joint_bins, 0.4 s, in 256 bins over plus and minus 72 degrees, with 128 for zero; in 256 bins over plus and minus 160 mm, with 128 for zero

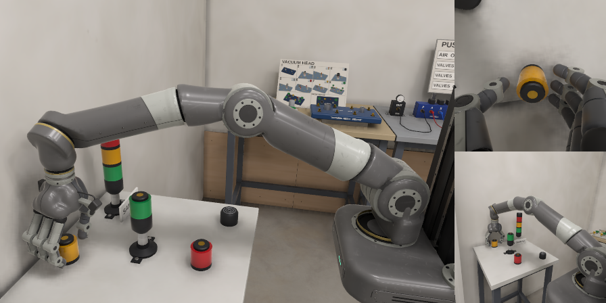R joints -7 58 9 48 -34 85 -85, 804 134 44, 7 -2 -100, 26 97 0, 72, tips 0 -49 176, 30 47 178, 0 47 178, -30 47 178. Torso joints 673. Base. Camera 338 769 591, 13 -91 -39, -99 -16 4

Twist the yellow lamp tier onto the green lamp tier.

128 128 128 128 128 128 128 118 128 130 128 128 126 128 128 126 128 128 126 128 128 128 128 128
